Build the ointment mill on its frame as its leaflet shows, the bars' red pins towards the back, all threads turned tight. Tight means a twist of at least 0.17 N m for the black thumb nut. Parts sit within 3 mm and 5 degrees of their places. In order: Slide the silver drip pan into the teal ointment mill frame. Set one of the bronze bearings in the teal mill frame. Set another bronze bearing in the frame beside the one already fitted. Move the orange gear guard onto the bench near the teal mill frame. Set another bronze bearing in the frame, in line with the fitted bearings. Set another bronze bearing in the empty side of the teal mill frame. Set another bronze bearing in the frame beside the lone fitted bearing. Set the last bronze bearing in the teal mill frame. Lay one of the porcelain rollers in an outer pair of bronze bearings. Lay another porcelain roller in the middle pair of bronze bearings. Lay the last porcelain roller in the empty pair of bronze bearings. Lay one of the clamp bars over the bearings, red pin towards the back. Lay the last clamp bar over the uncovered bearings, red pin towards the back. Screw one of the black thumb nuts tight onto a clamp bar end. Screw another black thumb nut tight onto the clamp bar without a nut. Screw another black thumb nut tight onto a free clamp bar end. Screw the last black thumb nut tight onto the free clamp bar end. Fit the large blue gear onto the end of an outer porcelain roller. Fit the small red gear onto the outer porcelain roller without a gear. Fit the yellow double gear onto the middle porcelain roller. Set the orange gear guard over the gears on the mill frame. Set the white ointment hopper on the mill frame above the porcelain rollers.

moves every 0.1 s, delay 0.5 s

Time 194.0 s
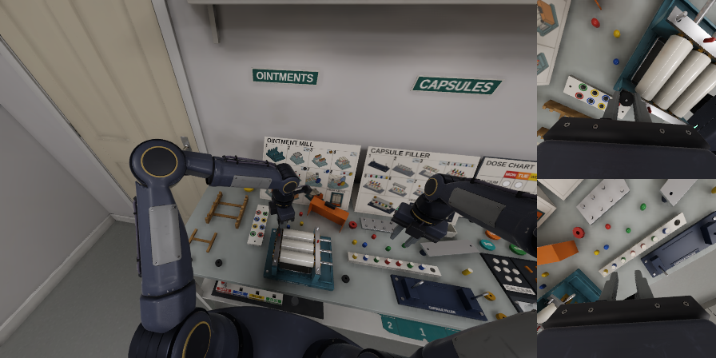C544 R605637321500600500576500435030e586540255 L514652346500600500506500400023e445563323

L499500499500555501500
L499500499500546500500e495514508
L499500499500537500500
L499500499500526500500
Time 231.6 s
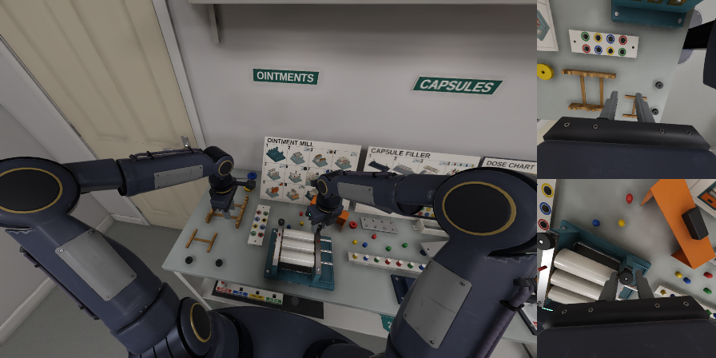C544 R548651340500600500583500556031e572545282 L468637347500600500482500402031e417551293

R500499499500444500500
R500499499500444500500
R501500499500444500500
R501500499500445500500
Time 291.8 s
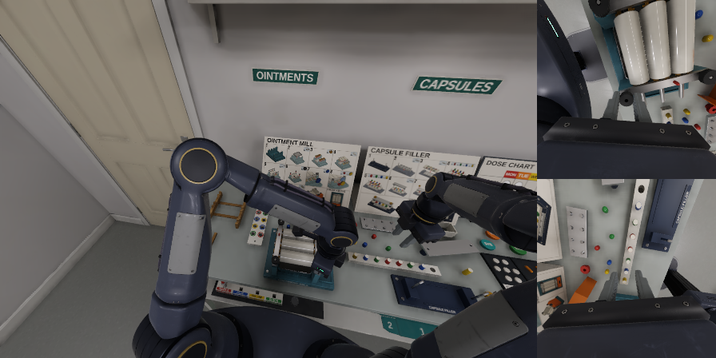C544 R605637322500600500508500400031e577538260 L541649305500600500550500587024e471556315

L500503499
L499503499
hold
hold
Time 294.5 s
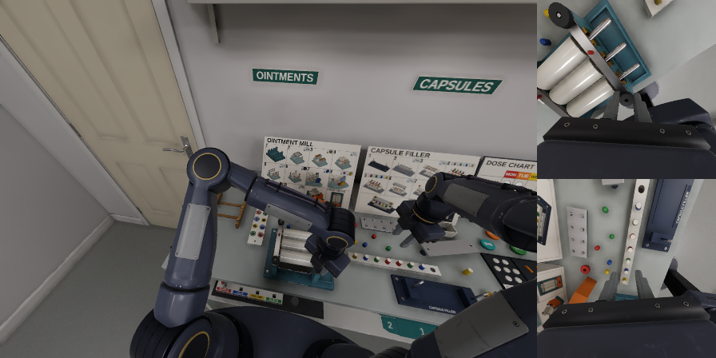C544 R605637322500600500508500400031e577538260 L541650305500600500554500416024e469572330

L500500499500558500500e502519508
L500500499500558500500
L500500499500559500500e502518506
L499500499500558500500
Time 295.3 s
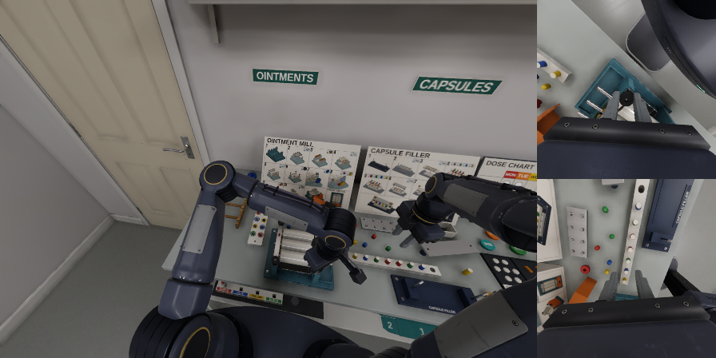C544 R605637322500600500508500400031e577538260 L541650305500600500403500476024e470590338

L499500499500558500500e502514503
L499500499500559500500
L499500499500555500510e503513502
L499500499500534500507
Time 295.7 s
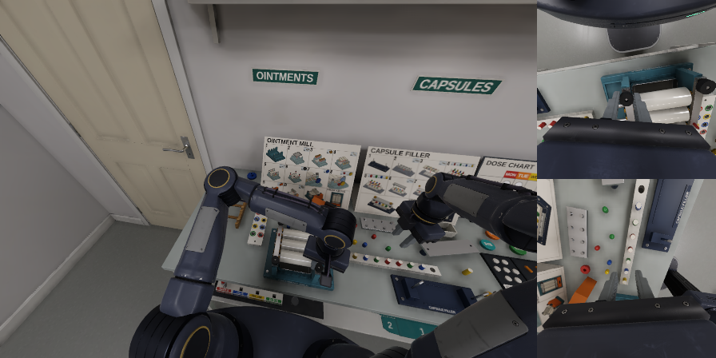C544 R605637322500600500508500400031e577538260 L541650305500600500415500552024e471595340

L499500499500513500500
hold
hold
hold
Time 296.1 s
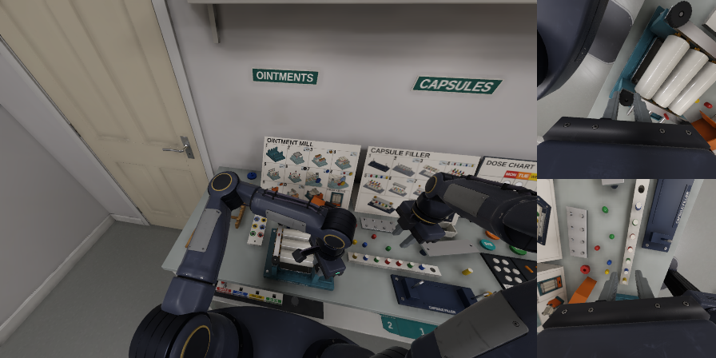C544 R605637322500600500508500400031e577538260 L540650305500600500485500599024e472600341

hold
hold
L499499499500475500500e500496499
L499499499500450500500
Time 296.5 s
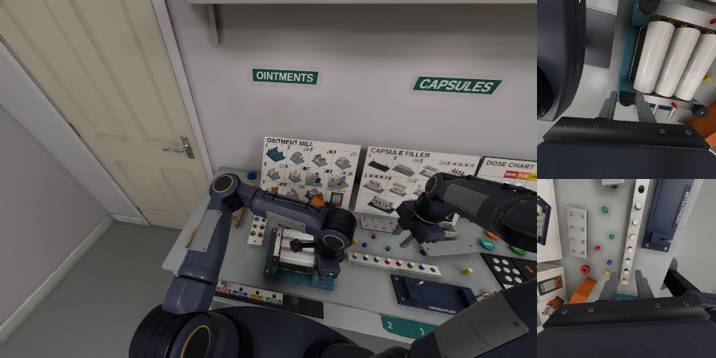C544 R605637322500600500508500400031e577538260 L540650305500600500507500600032e472603341

L500499499500443500500e498488498
L500499499500442500500
L500500498500440500500e498487497
L499499499501441500500e498488497
L499499499500442500500
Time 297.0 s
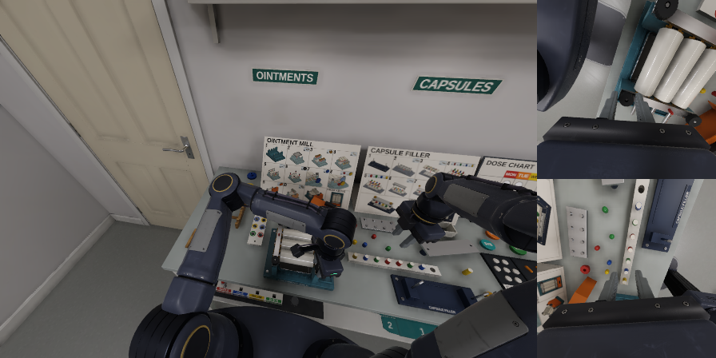C544 R605637322500600500508500400031e577538260 L540650305500600500480500598031e472602341

L500499499500441499500e497486496
L499499500500442500500
L499499500500441500500e498485495
L499499499500441500500
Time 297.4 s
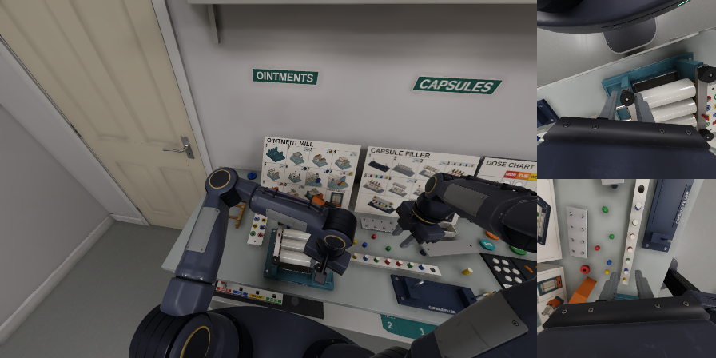C544 R605637322500600500508500400031e577538260 L541650305500600500411500546031e471596340

L499500499500441500500e498484494
L499499500500440500500
L499499500500440500500e499484492
L499499499500441500500
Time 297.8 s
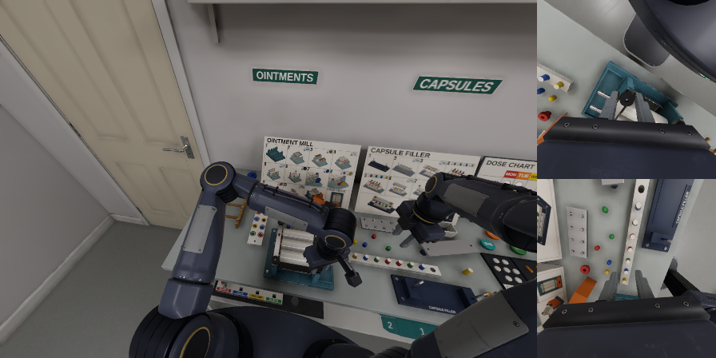C544 R605637322500600500508500400031e577538260 L541650305500600500408500460031e470589338

L499499499500441500500e499483491
L499499499500442500500
L499500499500441500500e500483490
L499499500500440499500
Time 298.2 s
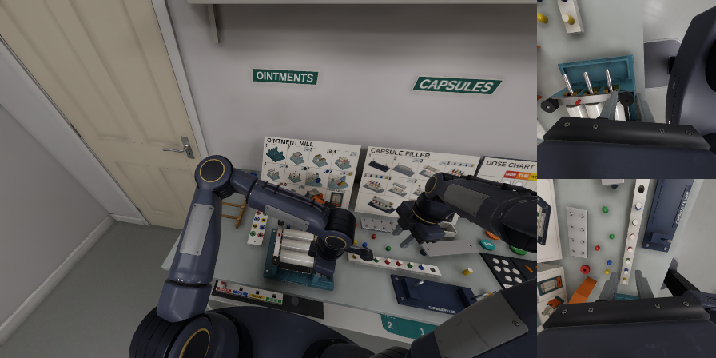C544 R605637322500600500508500400031e577538260 L541650305500600500485500401031e469580334

L499499500500442499500e500483488
L498499499500442500500
L499499499500441500500e503484487
L499499499500442500500
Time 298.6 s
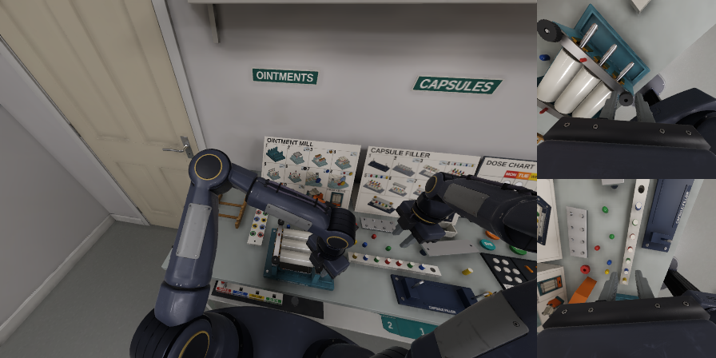C544 R605637322500600500508500400031e577538260 L541650305500600500559500420031e469574331

L499499499500441500500e503485486
L499499498500442500500
L499499499500446500469e503487486
L499499499500466500500
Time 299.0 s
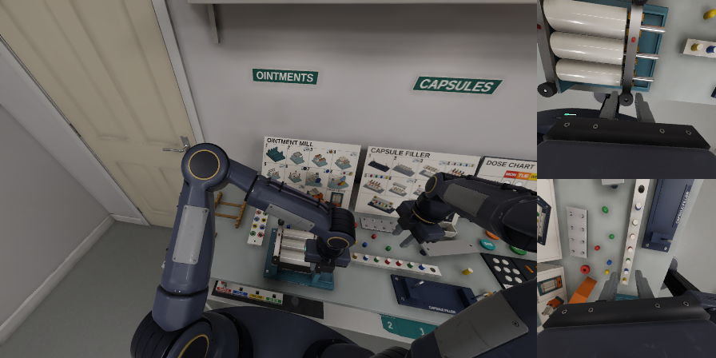C544 R605637322500600500508500400031e577538260 L541650305500600500600500496031e470566325

L499500499500488500500
hold
hold
hold
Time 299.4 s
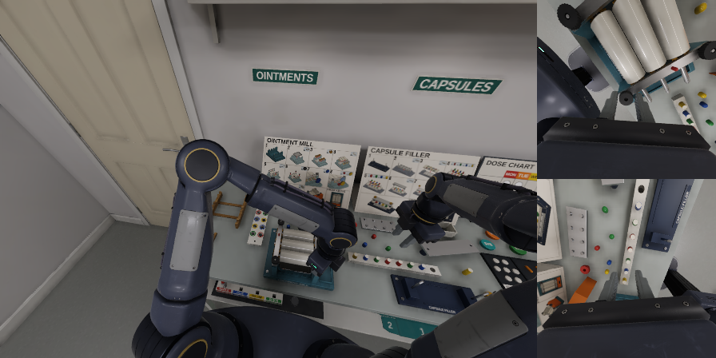C544 R605637322500600500508500400031e577538260 L541650305499600500566500575031e471559318

hold
hold
L499499500501525499500
L499499500500550499500e495513515
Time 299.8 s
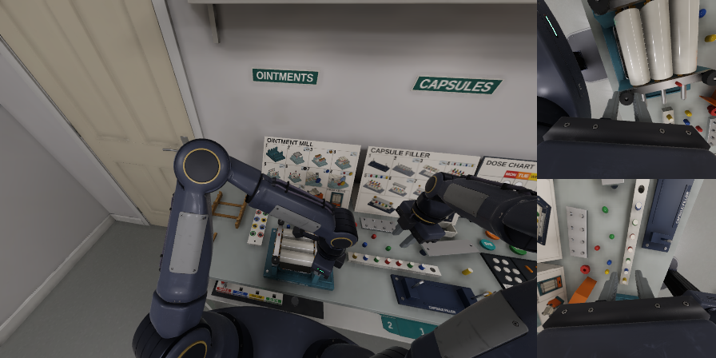C544 R605637322500600500508500400031e577538260 L541650305499600500549501587024e472557316

L499499500500559500500
L499499500500559500500e496518517
L499499500500560500500
L500499500500560500500e497519516
L500499500500559500500
L500499500500558499500e498519514
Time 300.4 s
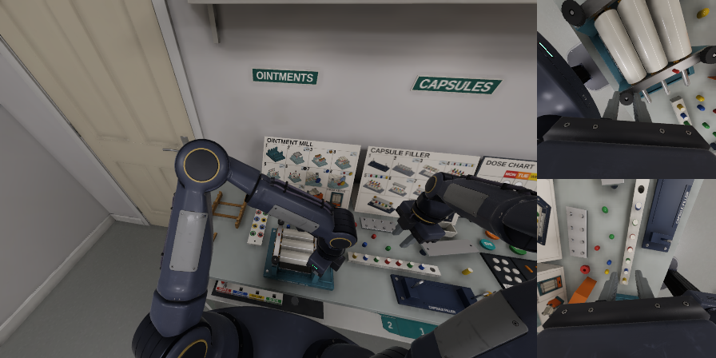C544 R605637322500600500508500400031e577538261 L541650305499600500578500563024e471559319

L500500500500560499500
L500500500500559500500e499520513
L501500500500559500500
L501500500500559499500e500520511
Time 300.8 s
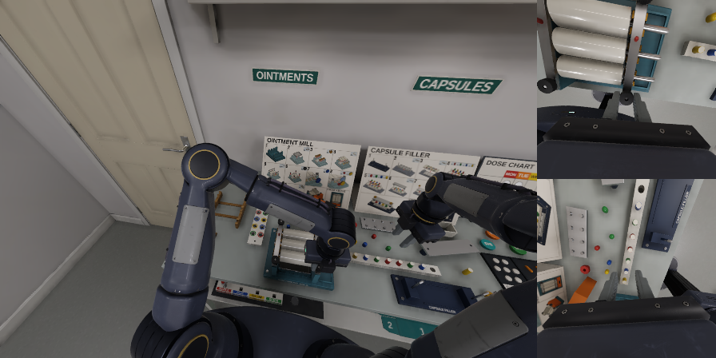C544 R605637322500600500508500400031e577538261 L541650305500600500598500478024e470567326

L501500499500559499500
L501500499500558500500e500520510
L501500499500559500500
L501500499500559500500e502519508
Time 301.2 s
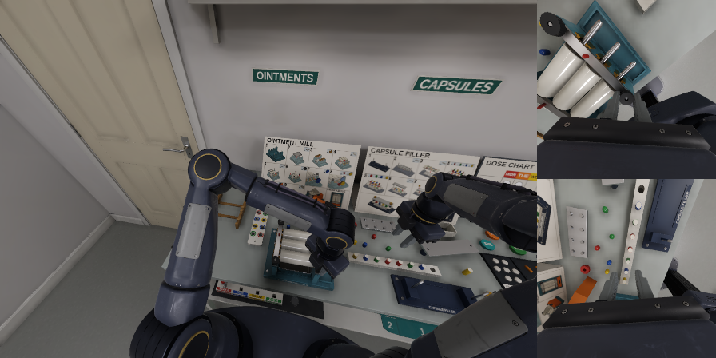C544 R605637322500600500508500400031e577538261 L541650305500600500544500410024e469575331

L500500499500559500500
L500500498500559500500e502518506
L500500498500559500500
L500500498500559500500e503517505
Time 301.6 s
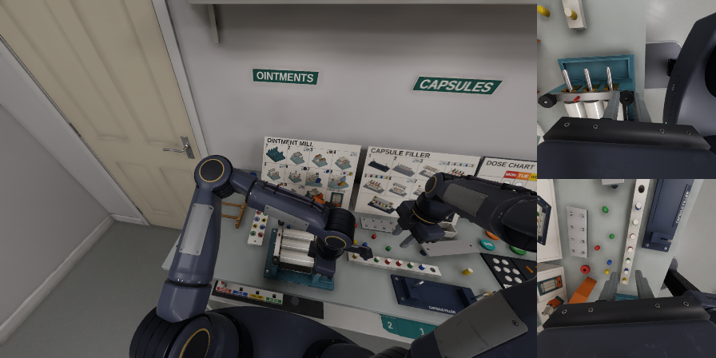C544 R605637322500600500508500400031e577538260 L541650305500600500448500415024e470585336

L500500498500560500500
L500500498500560500500e504517504
L499500498500560500500
L499500499500558501500e505514502
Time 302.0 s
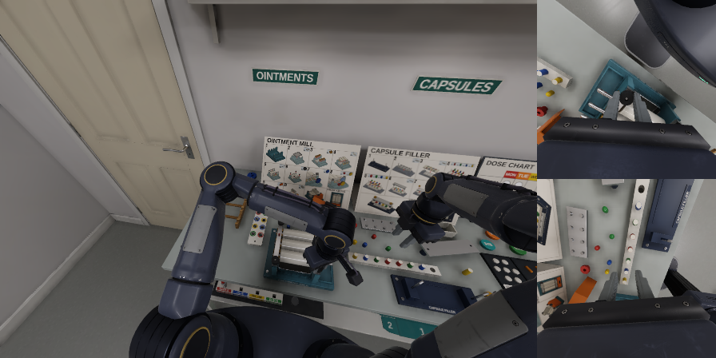C544 R605637322500600500508500400031e577538260 L541650305500600500401500487024e470592339

L499500499500559501500
L499500499500556500510e503513502
L499500499500534500508
hold
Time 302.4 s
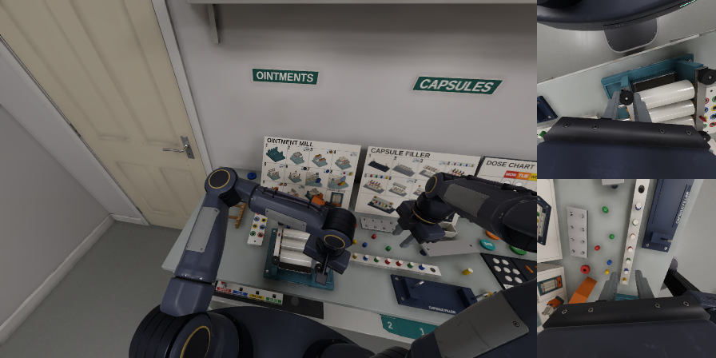C544 R605637322500600500508500400031e577538260 L541650305500600500428500569023e471598340

hold
hold
hold
hold
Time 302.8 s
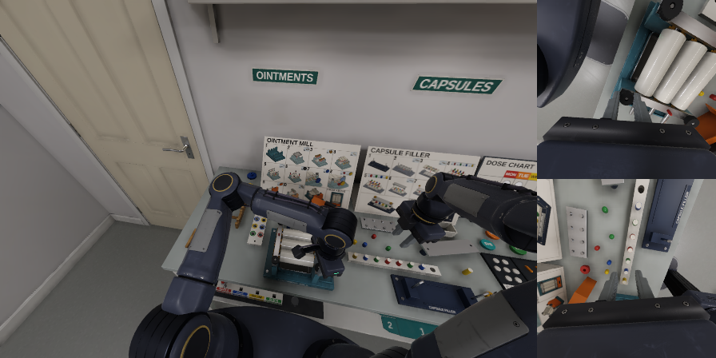C544 R605637322500600500508500400031e577538260 L541650305500600500502500600023e473603341

hold
hold
hold
L498499499
hold
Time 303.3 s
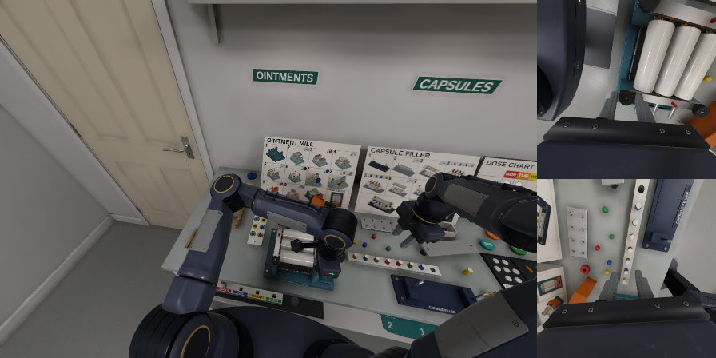C544 R605637322500600500508500400031e577538260 L541651305499600500506500600032e473603341

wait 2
L499500499500476500500
L499500499500451500500e497491499
L499499499500443499500
L499499499501441500500e497489498
L499499499500441500500
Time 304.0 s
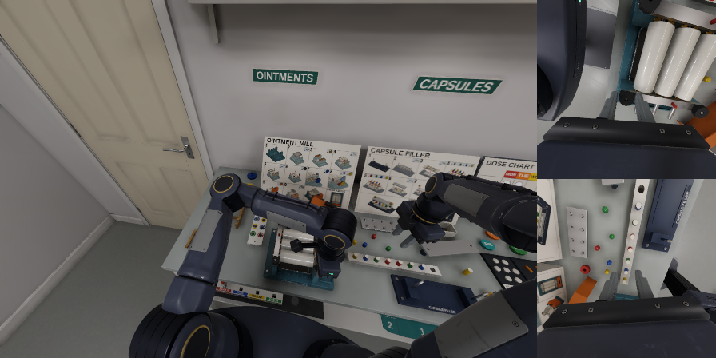C544 R605637322500600500508500400031e577538260 L541650305499600500506500600032e473603341

L500499499500441500500e497489498
L499499499500440500500
L499500499500441500500e497485496
L499500499500442500500e497486496
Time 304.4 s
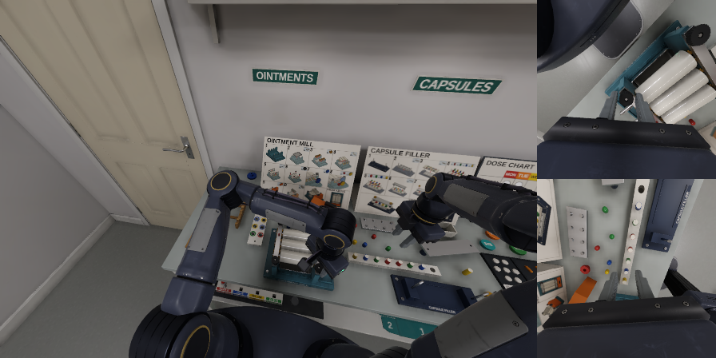C544 R605637322500600500508500400031e577538260 L540650305500600500441500580032e471599340

L499499499500442500500e498485495
L499499500500440500500e497485495
L499499499500440500500
L499499499501441500500e498483493
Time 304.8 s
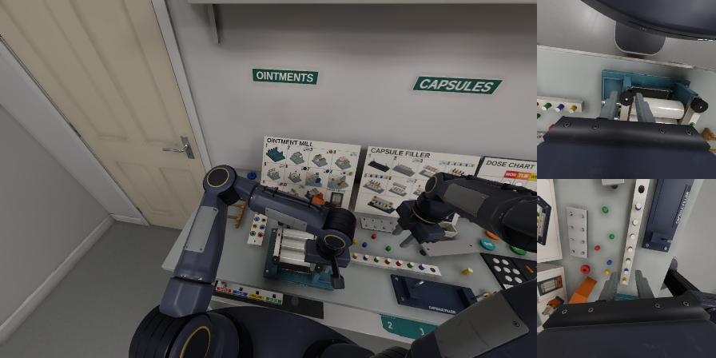C544 R605637322500600500508500400031e577538260 L541650305500600500400500492032e470592339

L499499499500442500500
L499500499500442500500e499483492
L499499500500440500500
L499499499500441500500e499483491
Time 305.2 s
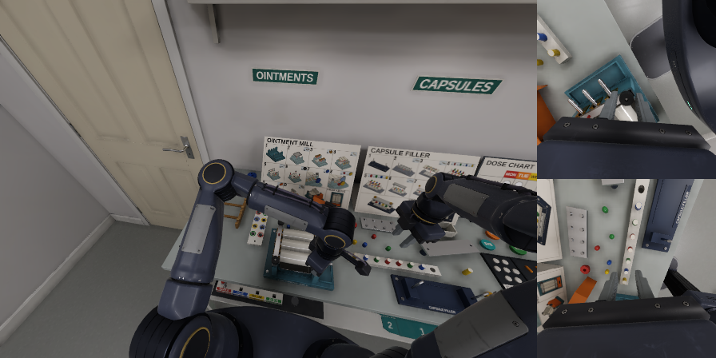C544 R605637322500600500508500400031e577538260 L541650305500600499435500424032e469587337

L499499499500442499500
L499500500500442499500e500483489
L499499499500441500500
L499499499500440500500e503484488
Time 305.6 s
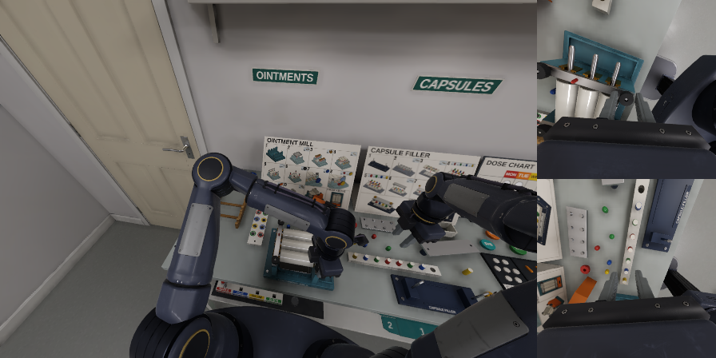C544 R605637322500600500508500400031e577538260 L541650305500600500530500405032e469576332

L499499499500441500500
L499500499500442500500e502485487
L499499499500441500500
L499499499500441499500e503484484
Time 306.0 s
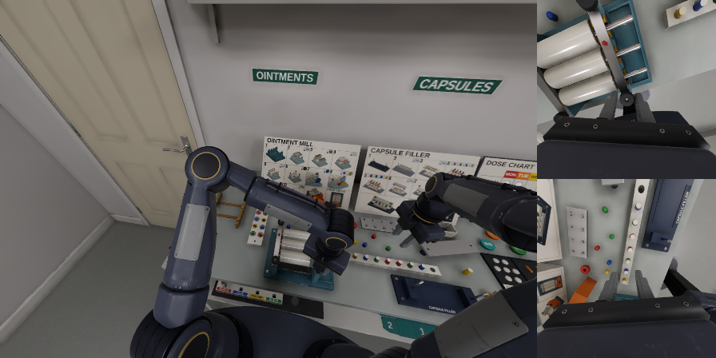C544 R605637322500600500508500400031e577538260 L541651305500600500588500453032e469571328

L499499499501446499469
L499499499500465500500
L499499499
hold
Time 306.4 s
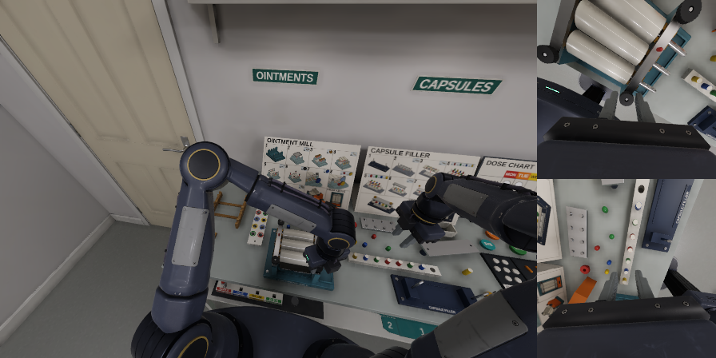C544 R605637322500600500508500400031e577538260 L541650305499600500586501551032e471561321

hold
hold
hold
hold
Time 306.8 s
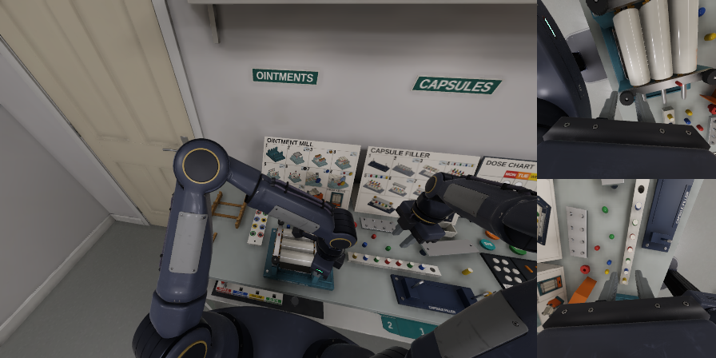C544 R605637322500600500508500400031e577538261 L541650305500600500550500587024e472557316

L498500500500525500500e498509510
L498500500500550500500
L499500500500558500500e496517517
L499500500500558500500
L499500500500560500500e497519517
L499500500500558500500
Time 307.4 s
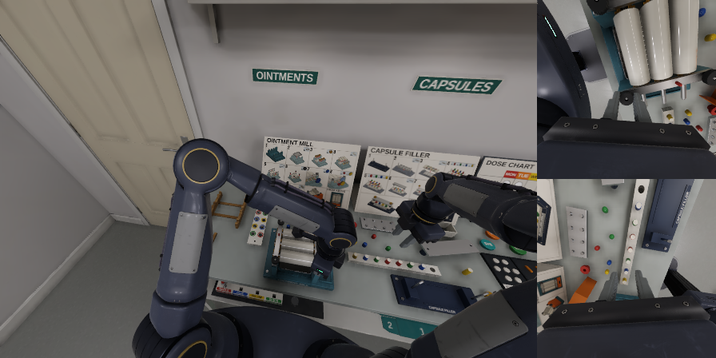C544 R605637322500600500508500400031e577538261 L541650305500600500554500584023e471557316

L499500500500559500500e498520515
L499500500500559500500
L499500500500559500500e499520513
L499500500500558500500
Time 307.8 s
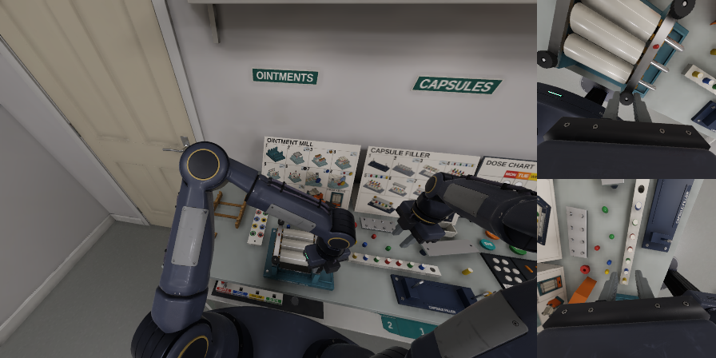C544 R605637322500600500508500400031e577538261 L541650305500600500599500512023e470563323

L500500500500559500500e500520512
L500500499500558500500
L500500499500559500500e501520510
L500500499500560500500
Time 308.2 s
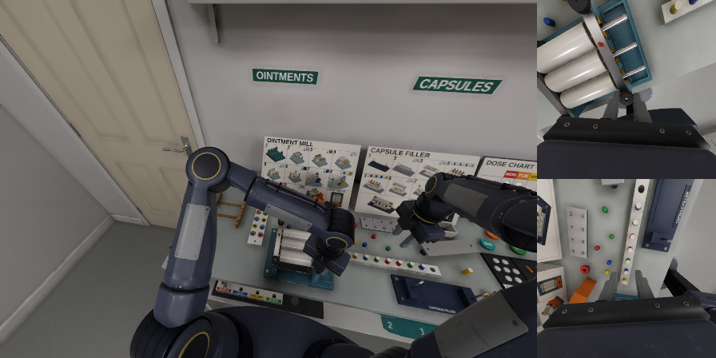C544 R605637322500600500508500400031e577538261 L541650305500600500571500430023e469571329

L500500499500560500500e502519508
L500500499500560500500
L499500499500558500500e502519507
L499500499500559500500
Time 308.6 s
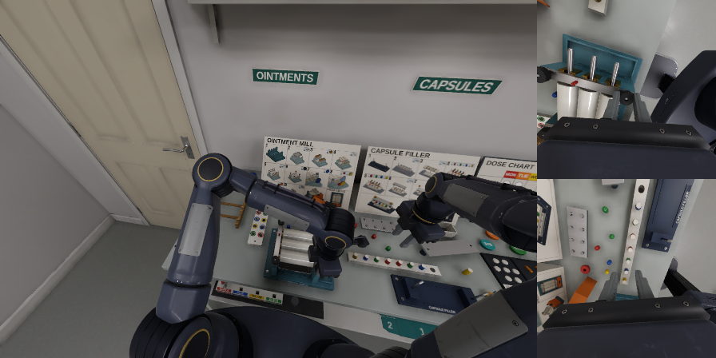C544 R605637322500600500508500400031e577538260 L541651305500600500491500400023e469579334

L499500499500559500500e503517505
L499500499500559500500
L499500499500559500500e505516503
L499500499500559500500
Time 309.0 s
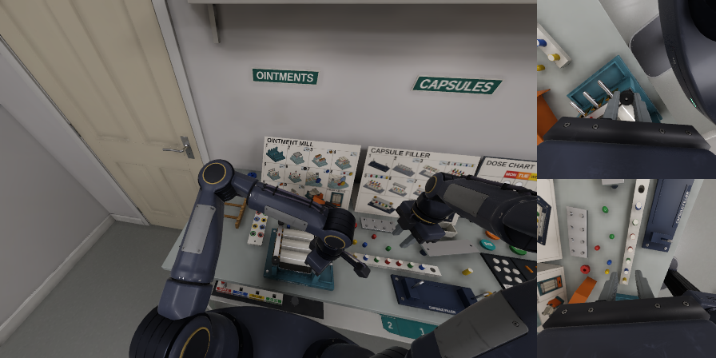C544 R605637322500600500508500400031e577538260 L541650305500600500416500446023e469587337

L499500499500559500500e503515503
L499500499500559500500
L498500499500558500500e503513502
L498500499500555500510
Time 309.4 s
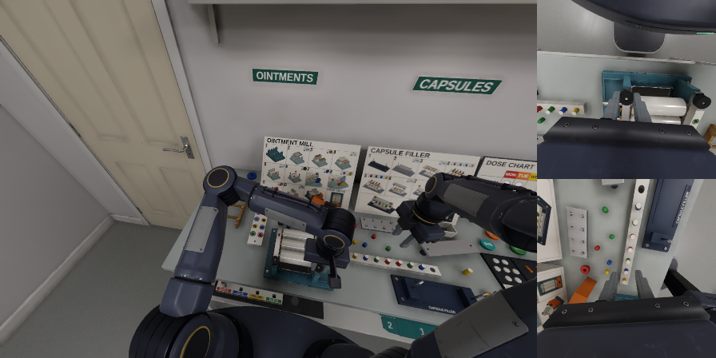C544 R605637322500600500508500400031e577538260 L541651305500600500405500532023e470594339

L498500499500534500508
hold
hold
hold
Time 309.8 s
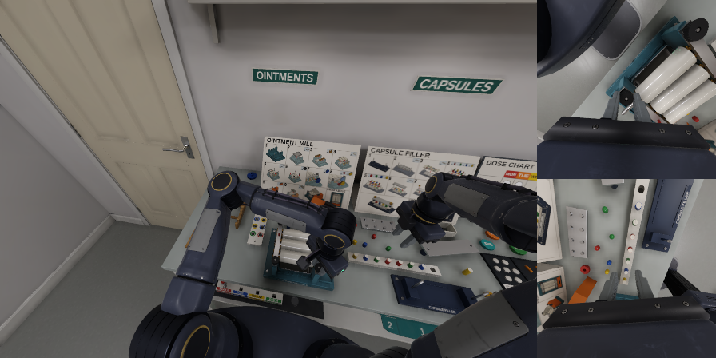C544 R605637322500600500508500400031e577538260 L541650305500600500466500594023e472600341

L499500499501500500500
Le502503500
L500499499500500500500
hold
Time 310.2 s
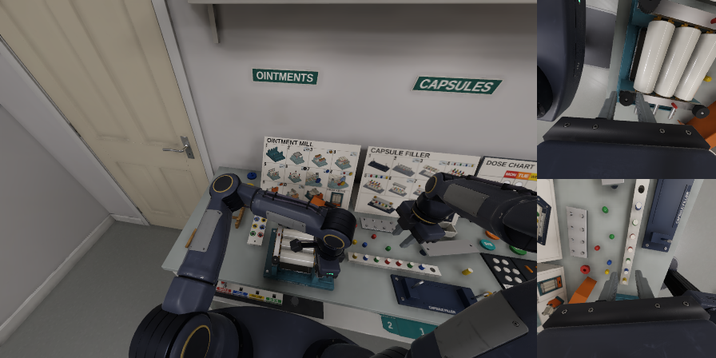C544 R605637322500600500508500400031e577538260 L540651305500600500506500600033e472603341

hold
hold
L498499499500475500500
L498500499500450500500e497491499
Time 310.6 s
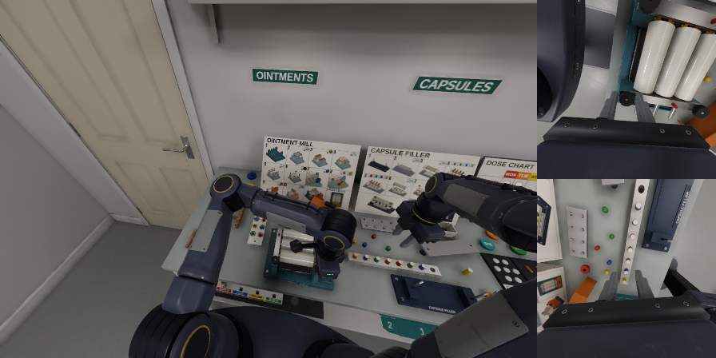C544 R605637322500600500508500400031e577538260 L540651305500600500506500600031e473603341

L499500499500443500500
L500499499500441500500e497489498
L499499499500440500500
L499499499500441500500e498488497
L499499499501441500500
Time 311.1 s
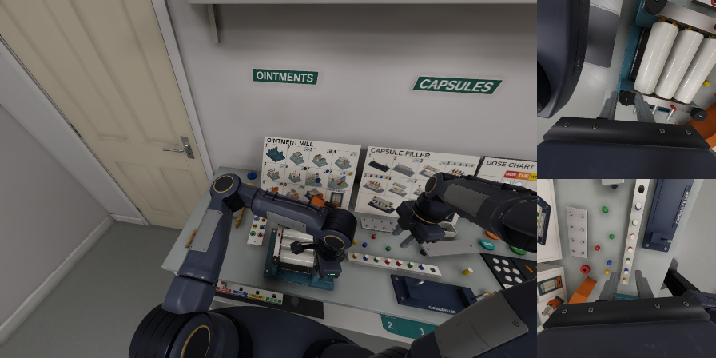C544 R605637322500600500508500400031e577538260 L540651305499600500491500600031e472602341

L499500499501441500500e497487497
L499499499500442499500
L499499499500442499500e497486496
L499499500500442500500
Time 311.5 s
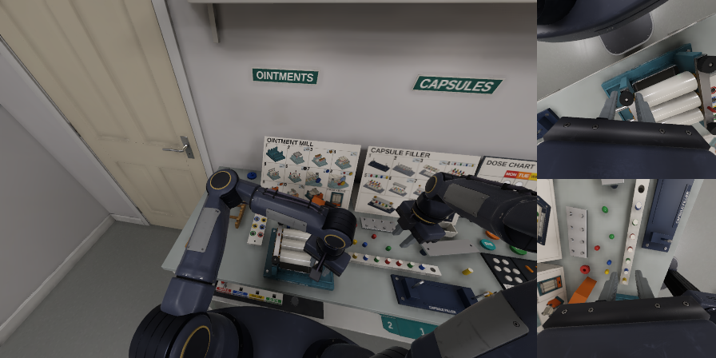C544 R605637322500600500508500400031e577538260 L541651305500600499411500546031e471595340

L499500499500442500500e498485494
L499499499500441500500
L499499499500441500500e499484493
L500499500500441500500
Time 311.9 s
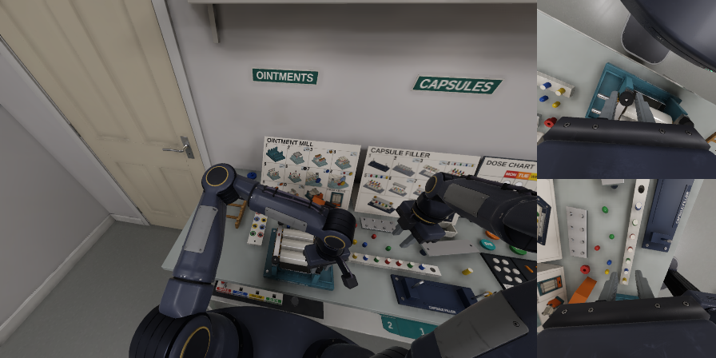C544 R605637322500600500508500400031e577538260 L541651305501600500409500460031e470589338

L499500499500441500500e499484492
L499499499500441499500
L499499499500441499500e499483490
L499499499500441500500
